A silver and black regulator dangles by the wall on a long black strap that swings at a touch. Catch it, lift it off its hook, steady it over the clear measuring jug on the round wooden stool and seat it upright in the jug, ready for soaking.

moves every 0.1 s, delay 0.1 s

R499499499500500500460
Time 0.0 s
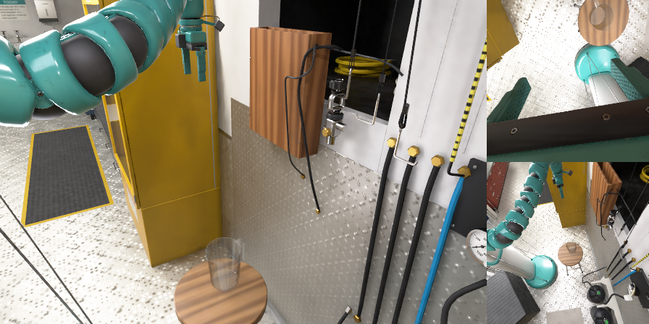C526 R464548495500600500549500413110e460490441

R503499498501500499460
R509500495501500498460
R518500490501500497500
R528501485502500496500
R538502481503500495460
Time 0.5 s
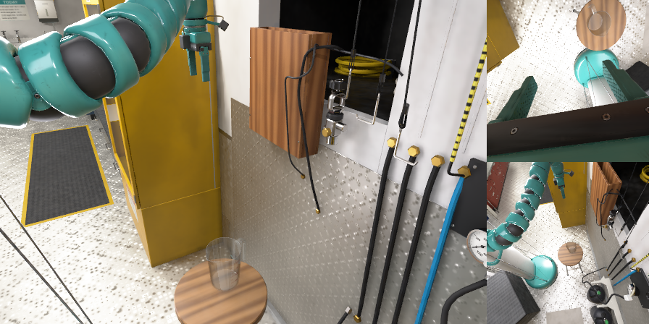C526 R469547492503600502549500413079e462491438

R543502478504500494476
R546502477504500493500
R546502477504500493500
R546502476503500493500
R546502477503500493500
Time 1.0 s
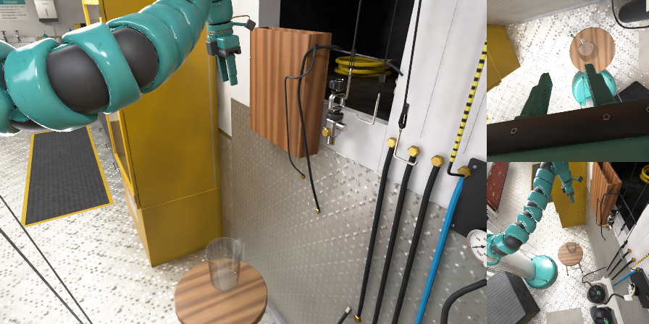C526 R494549481515599509549501413046e473496424

R541502480504500493500
R533501484503500494500
R527500486502501495500
R527500487502501496500
R534502485503500495500e501541502
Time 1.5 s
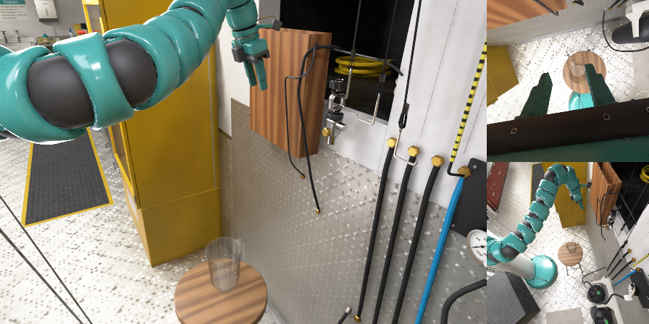C526 R513550472525596514549500413046e481500413

R543502479503500493500e501539501
R548503475504501492500e505531492
R547502475504501492500e512519487
R540501480503500493500e511516492
R534501484502500494500e507517498
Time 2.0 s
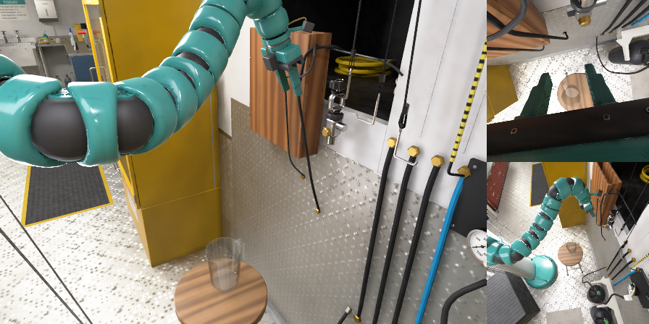C526 R537551460535591520548500412046e484515409

R525500489502500495500e506515503
R515499493e503511504
R506500497501500498500
hold
hold
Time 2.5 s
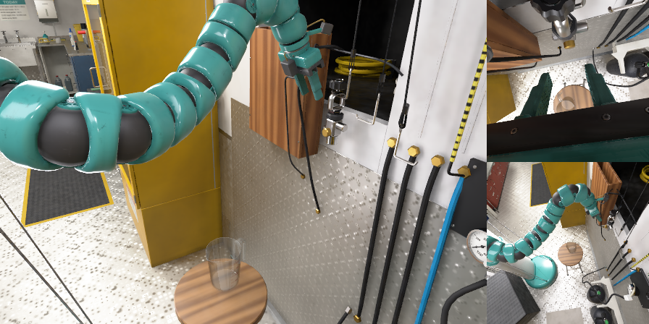C526 R547551456540589523549501413046e486522409

hold
hold
R498498501
R496498501
R496498502
hold
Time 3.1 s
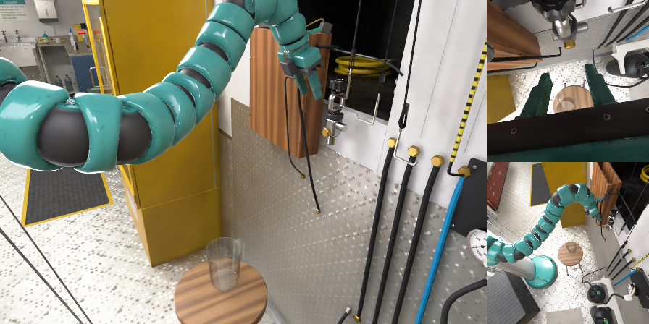C526 R546551456540589523549500413046e486522410

hold
hold
R503501502501500498500
R509504505502500495500e498512506
R516508509504500492500e495521509
R520511511505500489500e494525508
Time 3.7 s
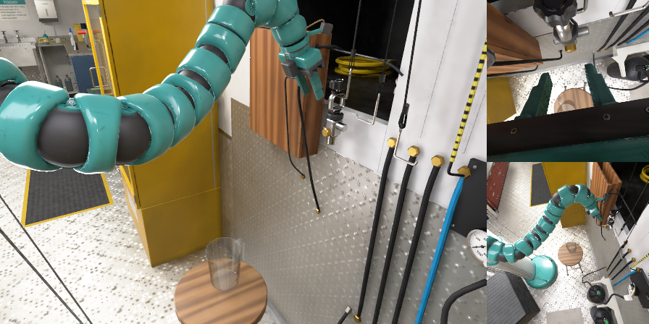C526 R548552457543587524549500413046e485524411

R520511510506500489500e493527506
R517509508505501490500
R514507507503501492500
R510506507
R509506506
